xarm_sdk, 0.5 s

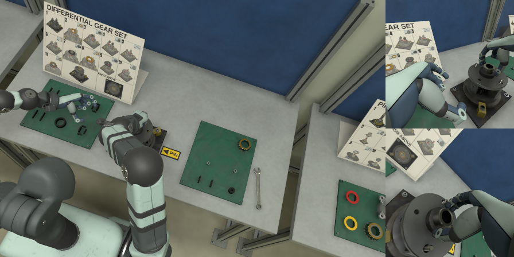R 484 2 1012, 3 3 -100, 98 -20 2, 48, tips 12 8 104, 20 68 105, 5 69 105, -8 34 52. L 455 166 1044, -13 -73 -67, -98 18 0, 39, tips 12 -4 97, 13 -75 98, 6 -36 62, -8 -34 55. Base. Camera 33 -221 2039, 45 2 -89, 31 -94 13
right.set_servo_cartesian([484.2, 1.9, 1011.8, 178.8, -1.8, 78.6])
right.set_gripper_position(503)
right.move_thumb(12.1, 8.4, 104.3)
right.move_index(20.2, 68.0, 105.0)
right.move_middle(5.0, 69.5, 104.9)
right.move_ring(-8.4, 34.5, 51.7)
left.set_servo_cartesian([454.6, 166.2, 1043.8, 180.0, -48.3, -100.1])
left.set_gripper_position(410)
left.move_thumb(12.3, -4.0, 96.7)
left.move_index(12.6, -74.9, 97.7)
left.move_middle(5.5, -36.1, 62.1)
left.move_ring(-8.3, -33.9, 55.2)
base.move(0.0, 0.0, 0.0)

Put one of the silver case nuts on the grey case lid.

right.set_servo_cartesian([484.6, 1.9, 1024.9, 178.8, -1.8, 78.6])
right.set_gripper_position(489)
right.move_thumb(12.2, 9.5, 104.1)
right.move_index(20.0, 68.8, 104.9)
right.move_middle(5.3, 69.4, 105.2)
right.move_ring(-8.4, 33.6, 54.6)
left.set_servo_cartesian([454.6, 166.1, 1043.9, 180.0, -48.2, -100.1])
left.set_gripper_position(413)
left.move_thumb(13.1, -3.8, 97.5)
left.move_index(12.7, -74.5, 97.6)
left.move_middle(5.6, -36.1, 62.2)
left.move_ring(-8.3, -33.7, 55.2)
base.move(0.0, -0.1, 0.0)
